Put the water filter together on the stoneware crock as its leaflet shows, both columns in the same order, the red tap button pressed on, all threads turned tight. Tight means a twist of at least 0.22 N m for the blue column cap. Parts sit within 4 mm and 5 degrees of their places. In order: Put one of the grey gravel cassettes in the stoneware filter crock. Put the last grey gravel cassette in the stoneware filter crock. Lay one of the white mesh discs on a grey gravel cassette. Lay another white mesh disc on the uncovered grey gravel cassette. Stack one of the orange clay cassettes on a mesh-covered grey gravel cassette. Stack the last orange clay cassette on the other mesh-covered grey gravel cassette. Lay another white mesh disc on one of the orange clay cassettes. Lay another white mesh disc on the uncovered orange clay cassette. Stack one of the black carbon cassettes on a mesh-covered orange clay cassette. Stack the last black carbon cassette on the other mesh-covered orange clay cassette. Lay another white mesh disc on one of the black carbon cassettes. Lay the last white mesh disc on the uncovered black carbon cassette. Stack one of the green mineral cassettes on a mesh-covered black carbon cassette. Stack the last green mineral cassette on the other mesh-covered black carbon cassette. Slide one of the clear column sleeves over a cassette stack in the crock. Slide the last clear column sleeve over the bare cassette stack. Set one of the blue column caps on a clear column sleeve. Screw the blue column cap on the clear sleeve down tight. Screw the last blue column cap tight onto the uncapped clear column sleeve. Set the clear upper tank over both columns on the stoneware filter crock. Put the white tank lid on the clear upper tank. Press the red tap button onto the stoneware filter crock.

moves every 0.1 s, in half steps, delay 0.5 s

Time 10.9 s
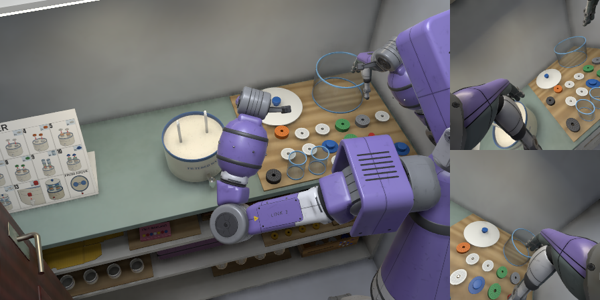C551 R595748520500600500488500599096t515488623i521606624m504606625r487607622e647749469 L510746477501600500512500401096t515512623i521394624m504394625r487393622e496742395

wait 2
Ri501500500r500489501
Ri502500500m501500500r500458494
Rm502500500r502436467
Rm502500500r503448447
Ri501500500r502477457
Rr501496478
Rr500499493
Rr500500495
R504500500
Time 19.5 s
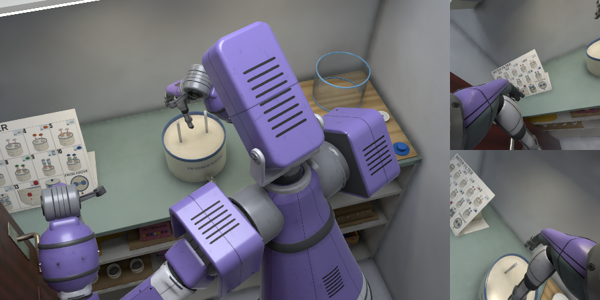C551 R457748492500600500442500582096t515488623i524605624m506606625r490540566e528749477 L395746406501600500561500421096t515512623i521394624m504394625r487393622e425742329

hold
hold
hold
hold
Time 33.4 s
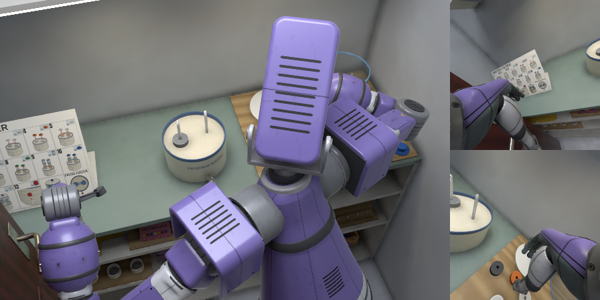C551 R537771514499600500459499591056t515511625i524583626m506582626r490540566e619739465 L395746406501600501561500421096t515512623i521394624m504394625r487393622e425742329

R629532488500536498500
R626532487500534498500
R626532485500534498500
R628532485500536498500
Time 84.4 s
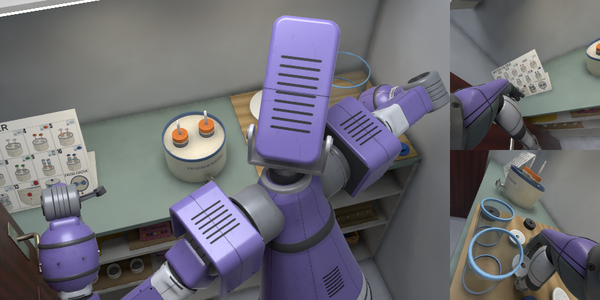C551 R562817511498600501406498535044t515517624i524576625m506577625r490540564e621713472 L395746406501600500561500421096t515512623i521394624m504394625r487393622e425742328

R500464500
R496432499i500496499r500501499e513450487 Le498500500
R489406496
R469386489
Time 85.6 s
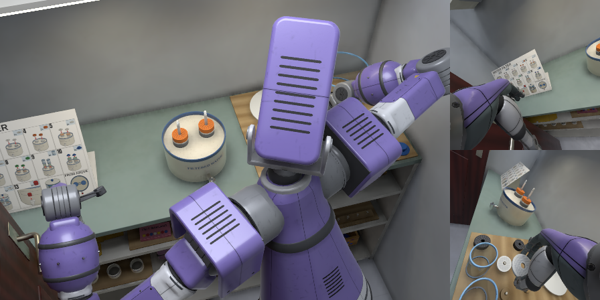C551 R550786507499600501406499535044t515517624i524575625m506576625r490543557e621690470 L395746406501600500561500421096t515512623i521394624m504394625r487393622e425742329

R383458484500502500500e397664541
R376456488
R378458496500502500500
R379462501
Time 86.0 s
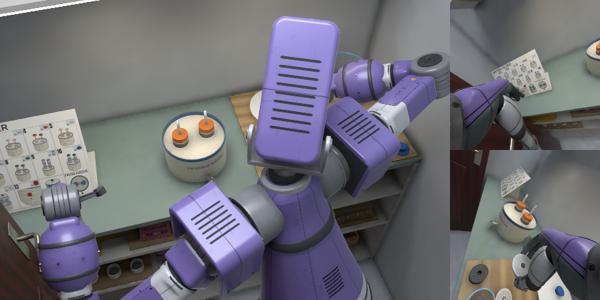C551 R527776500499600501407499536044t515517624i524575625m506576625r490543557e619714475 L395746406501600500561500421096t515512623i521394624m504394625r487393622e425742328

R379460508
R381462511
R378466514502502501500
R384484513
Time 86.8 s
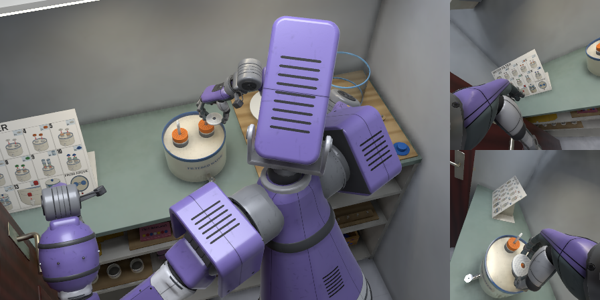C551 R475758499499600500407499538044t515517624i524575625m506576625r490543557e562744490 L395746406501600500561500421096t515512623i521394624m504394625r487393622e425742329

R494514501
hold
hold
hold
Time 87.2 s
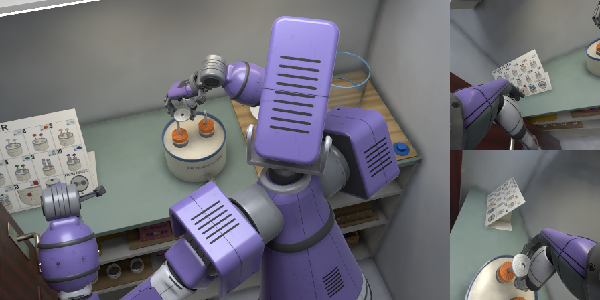C551 R454760501499600501408499538044t515517624i524575625m506576625r490543557e545743488 L395746406501600500561500421096t515512623i521394624m504394625r487393622e425742328

hold
hold
Rt500507499
R502500501
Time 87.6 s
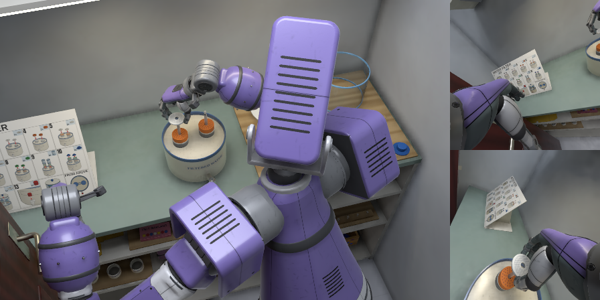C551 R452762501498600501408498539044t516517624i524575625m506576625r490543557e545744488 L395746406501600500561500421096t515512623i521394624m504394625r487393622e425742329

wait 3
R500508500500500498500
R499514502
R499518502
R500520500
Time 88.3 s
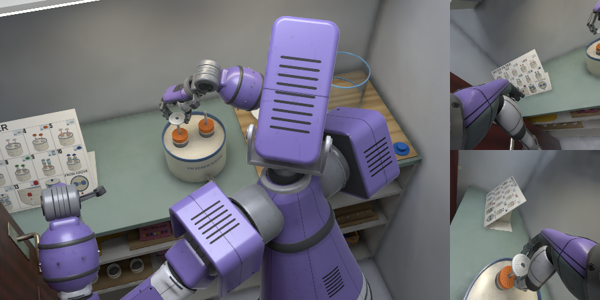C551 R453762501498600501408498539044t516517624i524575625m506576625r490543557e545744488 L395746406501600500561500421096t515512623i521394624m504394625r487393622e425742329

R500530500
R500542500
R500552500
R500552500
R500542500t499507499i499496500
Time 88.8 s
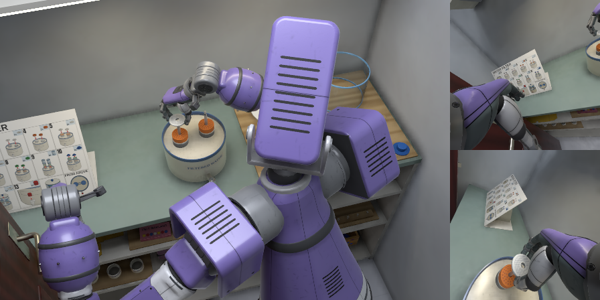C551 R453765502499600500408499539044t516517624i524575625m506576625r490543557e545745487 L395746406501600500561500421096t515512623i521394624m504394625r487393622e425742329

R500526500t499506500i499497500m500498500
R500514500t500502500i500499500m500499500
R500506500t501499500i500501500m500501500
Rt501499500m500501500
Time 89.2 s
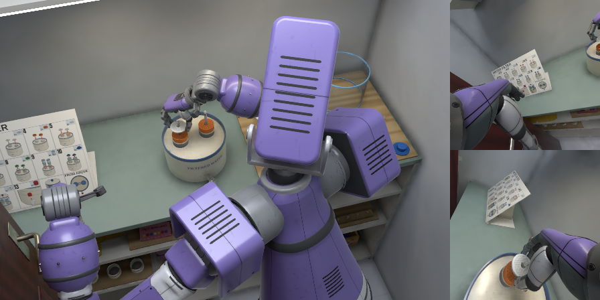C551 R453775502499600500408499539044t516517624i524575625m506576625r490543557e547749485 L395746406501600500561500421096t515512623i521394624m504394625r487393622e425742329

Rt501498500i500502500m500502500
Rt500498500i500503500m500503500
Rt500496500i500504500m500504500
Rt500497500i500504500m500504500r500499503
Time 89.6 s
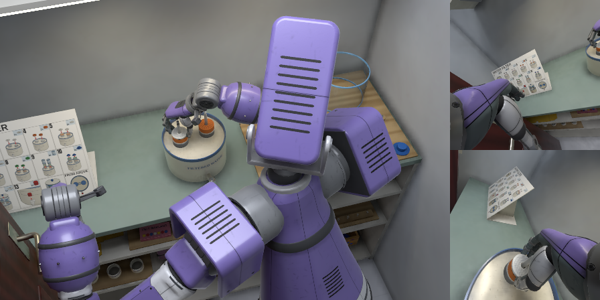C551 R453780502499600501408499539045t515516624i524576625m506576626r490543557e548751484 L395746406501600500561500421096t515512623i521394624m504394625r487393622e425742329

Rr500499505
R500498500t500499500i500502500r500498506
R500484500r500499505
R500466500r500499504
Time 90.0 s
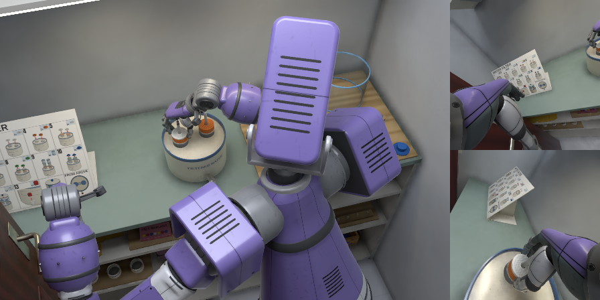C551 R453780502499600501408499539049t516514624i524578625m506578626r490543557e548751484 L395746406501600500561500421096t515512623i521394624m504394625r487393622e425742329

R500434500
R504406501t499500500e487458526
R518388506500502500500e495448530
R540400511500506498500
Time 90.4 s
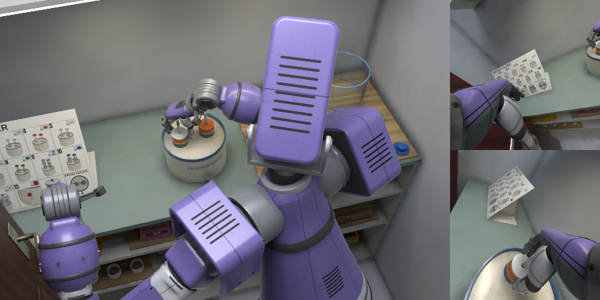C551 R453780501499600500408499539056t516511624i524582625m506582625r490541563e548751484 L395746406501600500561500421096t515512623i521394624m504394625r487393622e425742329

R572430520500510500500
R602480525500514500500
R614520529500516498500
R614540531500514498500
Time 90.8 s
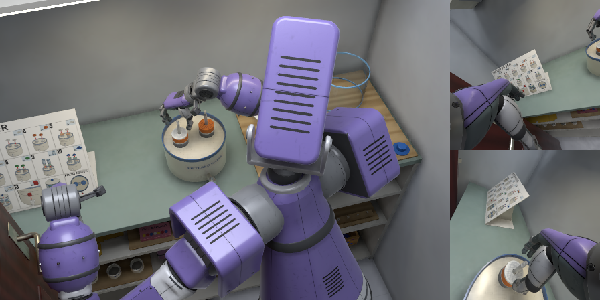C551 R453764502498600501408498539056t515511624i524582625m506582625r490540566e546743489 L395746406501600500561500421096t515512623i521394624m504394625r487393622e425742329

R612550531500514500500
R614552531500516500500
R612550529498516499500
R614550529498516499500
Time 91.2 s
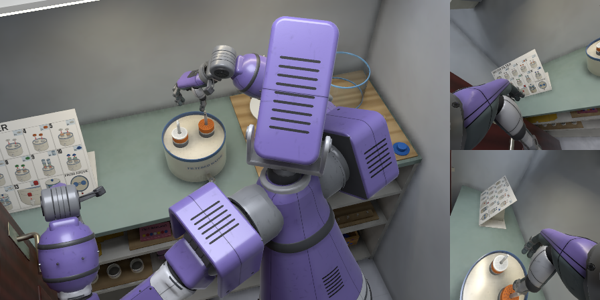C551 R471752506498600501412498547056t515511624i524582625m506582625r490540566e562741492 L395746406501600501561500421096t515512623i521394624m504394625r487393622e425742329

R609550528500516500500e614458461
R610550530500516500500
R612550529500516498500
R612550529500514498500
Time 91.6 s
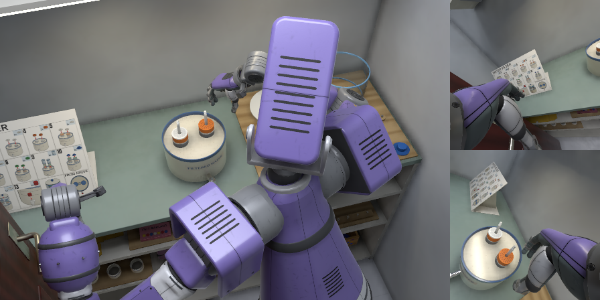C551 R495763513498600502418498557056t515511624i524582625m506582625r490540566e588742486 L395746406501600501561500421096t515512623i521394624m504394625r487393622e425742329

R610548530500514500500
R612550531500516500500
R612550529500516500500
R612550529500516500500
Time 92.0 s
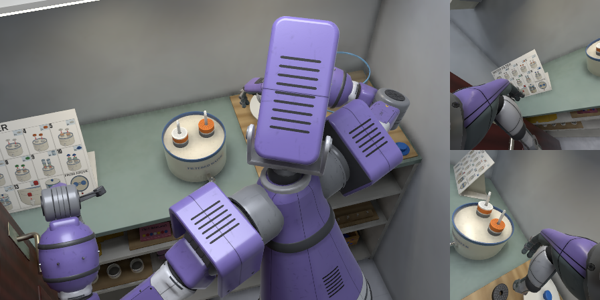C551 R519774519499600501425498567056t515511624i524582625m506582625r490540566e612730477 L395746406501600501561500421096t515512623i521394624m504394625r487393622e425742329

R610552530500514500500
R605558527500514500500
R596564525500512500500
R579566521500508500500
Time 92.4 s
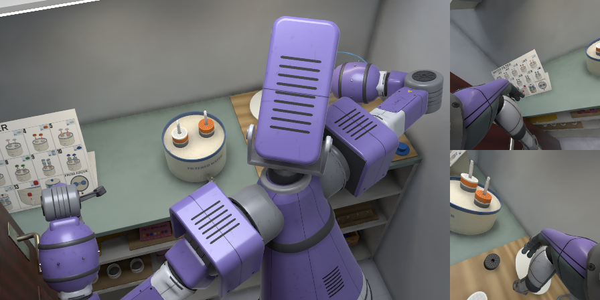C551 R543785526499600501433498574056t515511624i524582625m506582625r490540566e620703474 L395746406501600501561500421096t515512623i521394624m504394625r487393622e425742329

R552554512
R528538508500502498500
R512520506
hold
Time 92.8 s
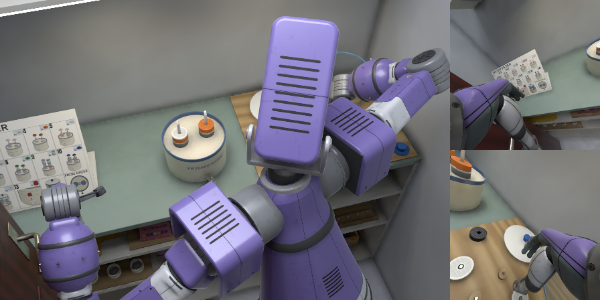C551 R567797532499600501442498581056t515511624i524582625m506582625r490540566e620699473 L395746406501600501561500421096t515512623i521394624m504394625r487393622e425742329

hold
hold
hold
hold
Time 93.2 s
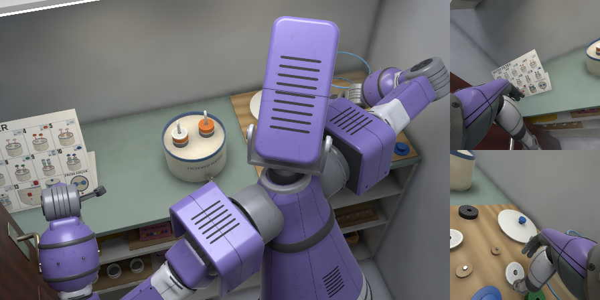C551 R577807534499600501444499583056t515511624i524582625m506582625r490540566e621705473 L395746406501600500561500421096t515512623i521394624m504394625r487393622e425742329

R498500499
hold
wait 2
R500510500
R500522500
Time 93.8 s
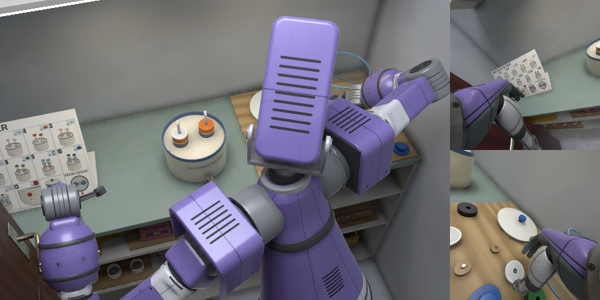C551 R577807535500600501444499583056t515511624i524582625m506582625r490540566e621705473 L395746406501600500561500421096t515512623i521394624m504394625r487393622e425742329

R502534501
R502538501502500501500
R500532500
R499524502t500503500i500497500m500497500
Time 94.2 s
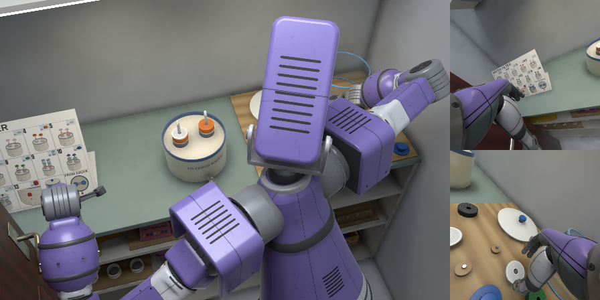C551 R576808534499600501444499583056t515511624i524582625m506582625r490540566e621706473 L395746406501600500561500421096t515512623i521394624m504394625r487393622e425742329

R500514502t500505500i500495500m500495500
Rt500505500i500495500m500495500
R500502502t500505500i500495500m500495500
Rt500504500i500495500m500495500
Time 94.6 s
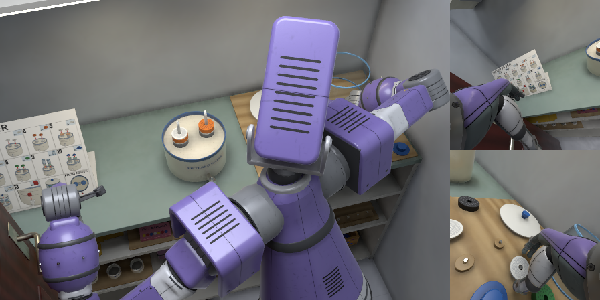C551 R577815534499600502444498583056t515511624i524582625m506582625r490540566e621714472 L395746406501600500561500421096t515512623i521394624m504394625r487393622e425742329

R500500500t500501500i500499500m500499500
Rt501506499i499498499m500498499r500500499
R500498500t501508499m500498499r500500497
R500484500t501508499i499496500m500496499
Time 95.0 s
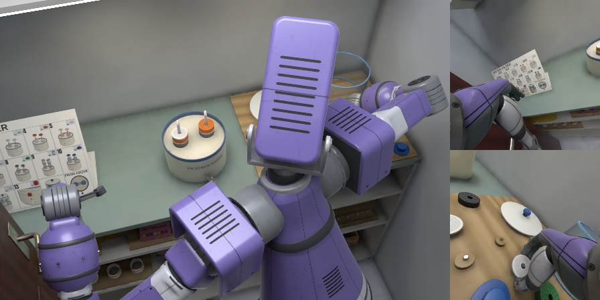C551 R577817535499600502444498583047t515515624i524577626m506577626r490540566e621716472 L395746406501600500561500421096t515512623i521394624m504394625r487393622e425742329

R496466499t500507499r500500497
R472446494500498500500r500500497
R445432486500494500500i500496499
R417428480500490500500r500500497
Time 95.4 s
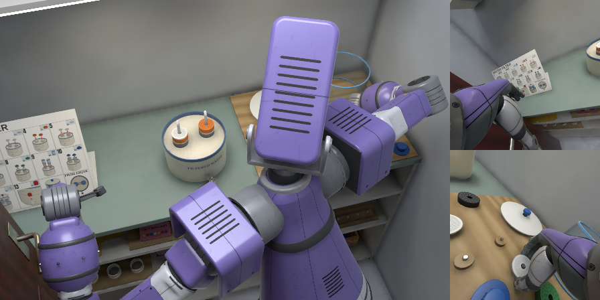C551 R577817535499600502444498583045t515516624i524576625m506576625r490540565e621716472 L395746406501600500561500421096t515512623i521394624m504394625r487393622e425742329

R400434476498488500500
R395440473498486500500
R393440474500486500500r500501499
R391438474500486500500
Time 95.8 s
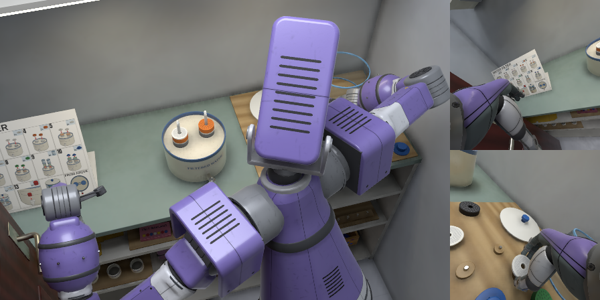C551 R571806533499600502442498581044t515516624i523576626m506576625r490540561e621706473 L395746406501600500561500421096t515512623i521394624m504394625r487393622e425742329

R392438476498486500500e484596504
R394438476498486500500r500501499
R392438476500486502500
R394440477500488502500
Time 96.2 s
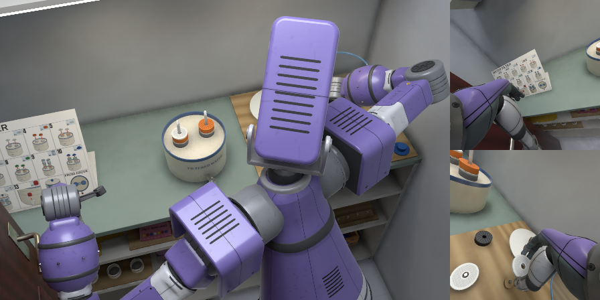C551 R548792528499600502435498576044t515516624i524576625m507576625r490541559e620708474 L395746406501600500561500421096t515512623i521394624m504394625r487393622e425742329

R392440476500488500500
R389438474500486500500
R394440476502486500500
R392442476500486500500
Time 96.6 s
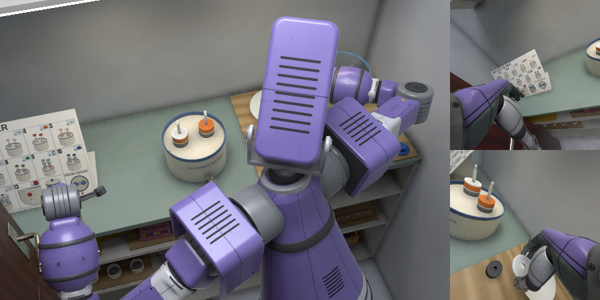C551 R525779523498600501427498568044t515516624i524576625m507576625r490542558e613730476 L395746406501600500561500421096t515512623i521394624m504394625r487393622e425742329

R392452476500488500500
R394472476500490500500
R400494476500490502500
R435516484
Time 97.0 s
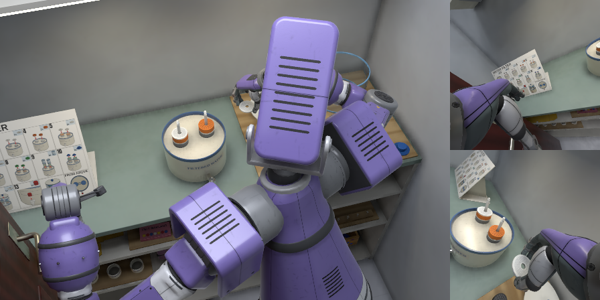C551 R501765517498600501421498561044t515516624i524576625m507576625r490542557e591742485 L395746406501600500561500421096t515512623i521394624m504394625r487393622e425742329

R465524492
R487518497
hold
hold
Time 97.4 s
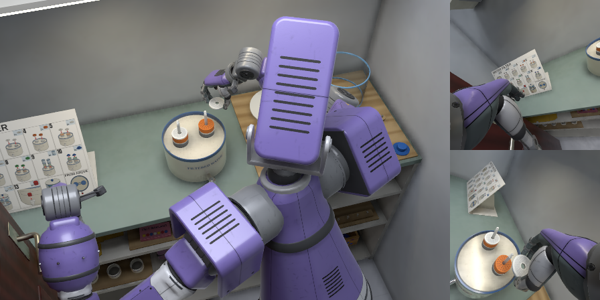C551 R478759512499600501416498554044t515516624i524576625m507576625r490542557e567743490 L395746406501600500561500421096t515512623i521394624m504394625r487393622e425742329

hold
hold
hold
R502500501
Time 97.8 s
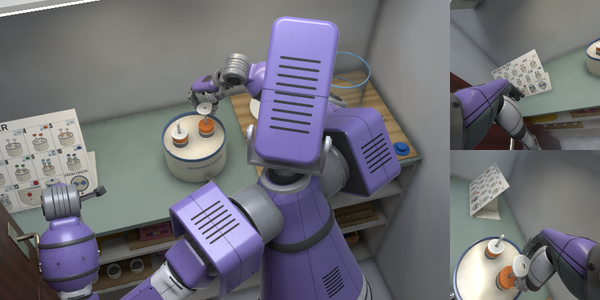C551 R474762511498600501415498553044t515516624i524576625m507576625r490542557e563745490 L395746406501600500561500421096t515512623i521394624m504394625r487393622e425742329

R502500501500500498500
hold
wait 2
R498506500
R496514501502500501500
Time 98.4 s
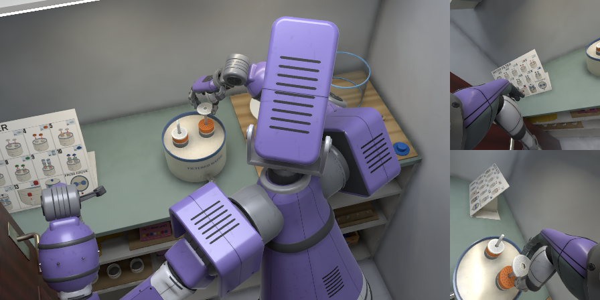C551 R474762511498600501415498553044t515516624i524576625m507576625r490542557e564745490 L395746406501600500561500421096t515512623i521394624m504394625r487393622e425742329

R498518500
R500518500
R500530502
R500544502
R500550500
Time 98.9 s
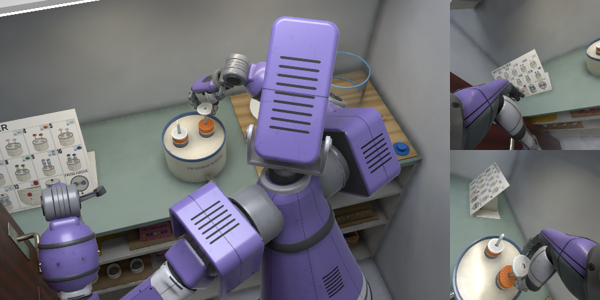C551 R474764511498600501415498553044t515516624i524576625m507576625r490542557e564746489 L395746406501600500561500421096t515512623i521394624m504394625r487393622e425742329

R500552500
R500542498
R500526500t500506499i500498500
R500514500t500502500i500499500m500499500
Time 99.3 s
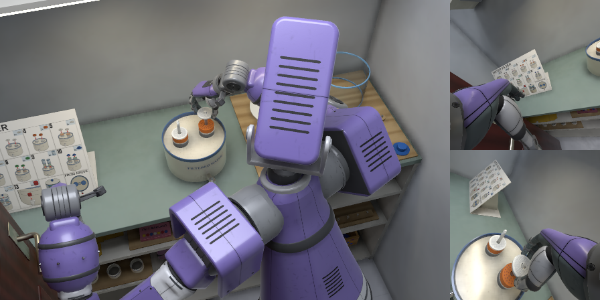C551 R474770511498600502415497553044t515516624i524576625m507576625r490542557e565748488 L395746406501600500561500421096t515512623i521394624m504394625r487393622e425742329

R500506500t500499500i500501500m500501500
Rt500499500i500501500m500502500
Rt500498500i500502500m500502500
Rt500498500i500503500m500503500
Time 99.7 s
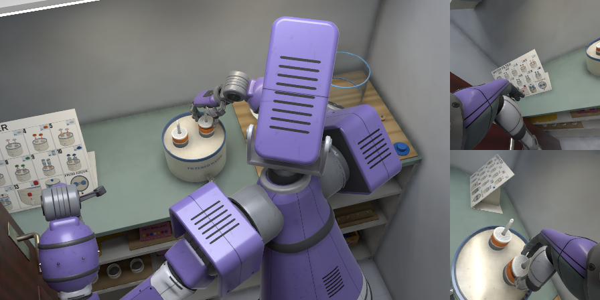C551 R474779511498600502415497553044t515516624i524576625m507576625r490542557e566752485 L395746406501600500561500421096t515512623i521394624m504394625r487393622e425742329

Rt500496500i500504500m500504500
Rt500498500r500499503
R500498500i500502500r500499505
R500486500t500499500i500502500m500501500r500498506
R502468501r500499505e499480513
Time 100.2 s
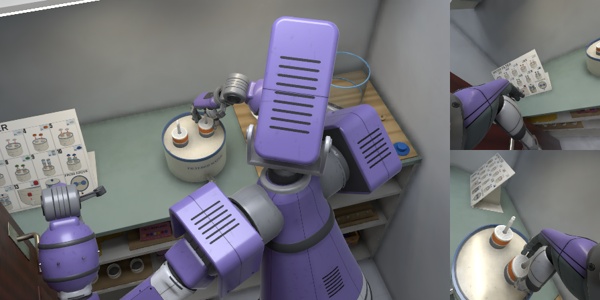C551 R474780511498600502415497553049t515514624i524578625m507578625r490542557e567752485 L395746406501600500561500421096t515512623i521394624m504394625r487393622e425742329

R516454515500502498500r500499504
R533452529500504498500
R551488544498508500500r500500501
R563532551498510500500
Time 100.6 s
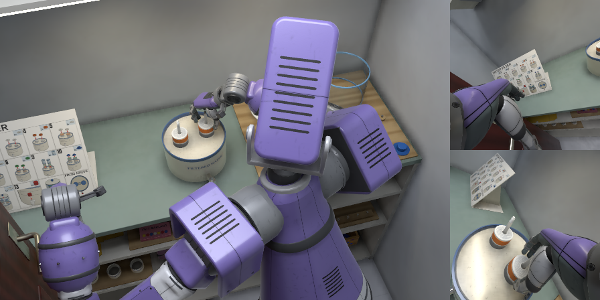C551 R474779511498600502415497553055t515512624i524581625m507582625r490541562e566752485 L395746406501600500561500421096t515512623i521394624m504394625r487393622e425742329

R573556547500512498500
R578560535500512498500
R584562515500512498500
R583560497500512500500
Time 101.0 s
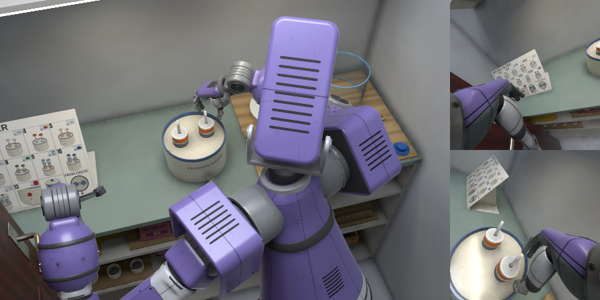C551 R480771517498600502417498556056t515511624i524582625m507582625r490540566e571747488 L395746406501600500561500421096t515512623i521394624m504394625r487393622e425742329

R580560483500510500500
R577562480498510499500
R572568481498508499500
R561570488
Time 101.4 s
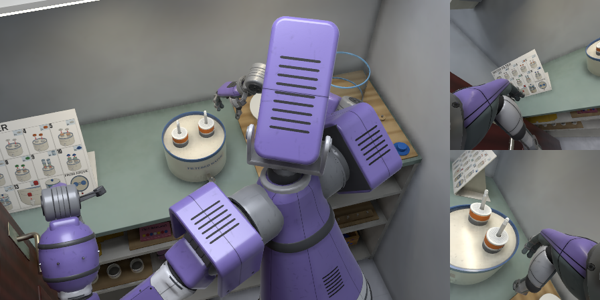C551 R497784524500600501422499563056t515511624i524582625m507582625r490540566e586748484 L395746406501600501561500421096t515512623i521394624m504394625r487393622e425742329

R542558494500502500500
R525538500
R511520502
R502506501
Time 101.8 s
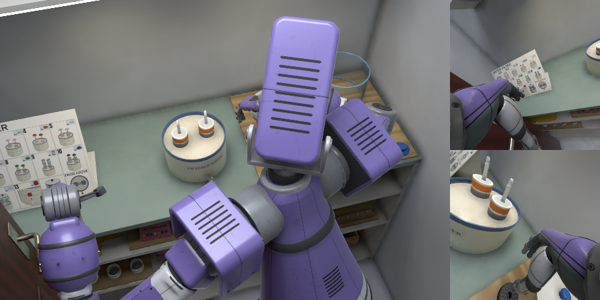C551 R514798521500600500427500569056t515511624i524582625m507582625r490540566e601746476 L395746406501600501561500421096t515512623i521394624m504394625r487393622e425742329

hold
hold
R500510500
R500522500
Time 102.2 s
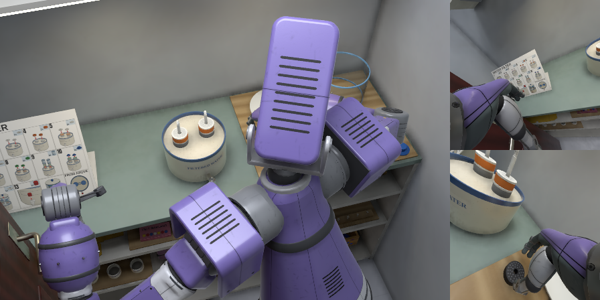C551 R520807520500600500428500569056t515511624i524582625m507582625r490540566e606746473 L395746406501600500561500421096t515512623i521394624m504394625r487393622e425742329

R500534498
R500538500
R500534500
R500522500t500503500i500497500m500497500
R500514500t500509500i500492500m500491500
